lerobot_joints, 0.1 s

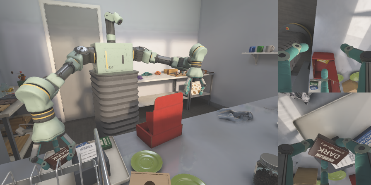R joints 54 38 -31 66 99 -129 -69, 582 -406 896, 4 8 -100, -53 84 4, 60, tips 0 -37 146, 33 19 146, -33 19 146. L joints 66 51 -50 95 134 -139 -53, 505 335 1003, -1 -9 -100, 81 58 -6, 85, tips 0 50 147, 44 -25 146, -43 -25 147. Torso joints 408. Base. Camera 1069 -345 1238, -84 46 -27, 48 87 -2
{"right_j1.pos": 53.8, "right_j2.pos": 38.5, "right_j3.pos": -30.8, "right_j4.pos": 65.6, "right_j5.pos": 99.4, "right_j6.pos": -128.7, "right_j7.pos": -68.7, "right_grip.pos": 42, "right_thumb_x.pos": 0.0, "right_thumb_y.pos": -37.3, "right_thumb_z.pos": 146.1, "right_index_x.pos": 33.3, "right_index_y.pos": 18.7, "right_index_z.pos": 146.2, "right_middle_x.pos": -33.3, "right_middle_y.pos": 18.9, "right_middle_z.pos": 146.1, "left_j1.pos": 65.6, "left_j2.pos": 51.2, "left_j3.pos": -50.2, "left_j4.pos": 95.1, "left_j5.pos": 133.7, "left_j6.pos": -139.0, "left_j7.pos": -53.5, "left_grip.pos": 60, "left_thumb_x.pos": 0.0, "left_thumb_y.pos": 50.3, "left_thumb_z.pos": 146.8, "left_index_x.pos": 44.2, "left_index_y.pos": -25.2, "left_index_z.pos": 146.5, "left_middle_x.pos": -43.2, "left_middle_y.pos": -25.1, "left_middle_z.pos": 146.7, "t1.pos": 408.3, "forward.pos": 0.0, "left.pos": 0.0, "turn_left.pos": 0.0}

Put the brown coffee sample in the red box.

{"right_j1.pos": 50.4, "right_j2.pos": 40.1, "right_j3.pos": -37.1, "right_j4.pos": 83.0, "right_j5.pos": 102.7, "right_j6.pos": -128.9, "right_j7.pos": -34.0, "right_grip.pos": 32, "right_thumb_x.pos": 0.0, "right_thumb_y.pos": -31.0, "right_thumb_z.pos": 144.8, "right_index_x.pos": 23.1, "right_index_y.pos": 13.5, "right_index_z.pos": 143.6, "right_middle_x.pos": -23.4, "right_middle_y.pos": 13.7, "right_middle_z.pos": 143.7, "left_j1.pos": 65.6, "left_j2.pos": 51.2, "left_j3.pos": -50.2, "left_j4.pos": 95.1, "left_j5.pos": 133.7, "left_j6.pos": -139.0, "left_j7.pos": -53.5, "left_grip.pos": 60, "left_thumb_x.pos": 0.0, "left_thumb_y.pos": 49.9, "left_thumb_z.pos": 146.6, "left_index_x.pos": 45.0, "left_index_y.pos": -25.6, "left_index_z.pos": 146.4, "left_middle_x.pos": -43.3, "left_middle_y.pos": -25.2, "left_middle_z.pos": 146.6, "t1.pos": 408.3, "forward.pos": 0.0, "left.pos": 0.0, "turn_left.pos": 0.0}
